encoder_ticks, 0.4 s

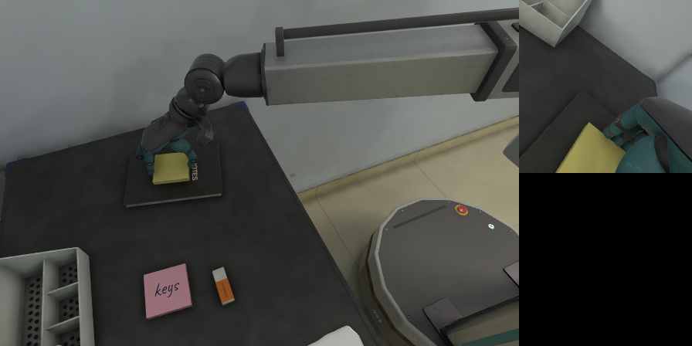R joints -65 83 313 10 -48 -16, 389 829 780, 0 0 -100, 23 97 0, 71, tips 15 4 122, 21 90 123, 4 90 123, -12 91 120, -28 85 106. Torso joints 572. Camera -68 800 1299, 56 -22 -80, -38 -93 0
1306,2998,313,2158,1506,1870,71,15,4,122,21,90,123,4,90,123,-12,91,120,-28,85,106,572

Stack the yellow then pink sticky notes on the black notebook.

1311,2993,313,2170,1508,1847,56,15,21,121,21,81,124,4,83,123,-12,91,120,-28,85,106,572
